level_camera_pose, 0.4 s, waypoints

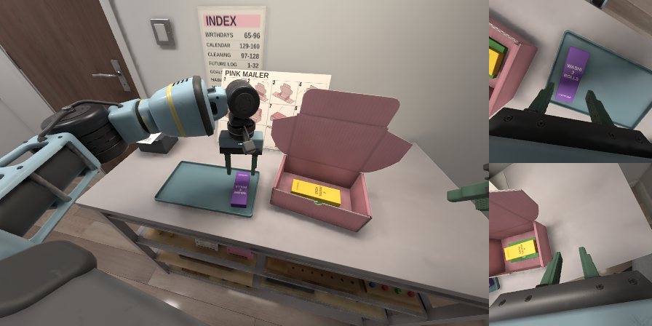R 410 247 173, 10 89 44, 92 8 -38, 33. L -10 345 348, -2 100 -8, -100 -1 3, 61. Base. Camera 427, 0 67 74, 100 0 0
R603562293510589544592508462033 L497586337498600492400499503061 B500500500

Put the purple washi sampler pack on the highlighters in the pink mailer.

L497602334497600492401498513061
